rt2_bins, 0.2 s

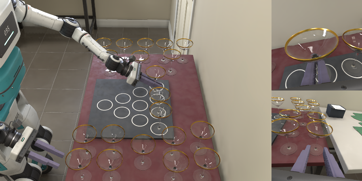R 346 -307 92, 87 -15 -47, -17 -98 0, 40. L 753 159 82, 88 -8 -47, -9 -100 0, 7. Base. Camera 655 -996 1041, -1 76 -65, 100 2 0

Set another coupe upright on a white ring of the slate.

0 139 127 122 128 128 128 176 131 124 124 128 128 128 255 128 128 128
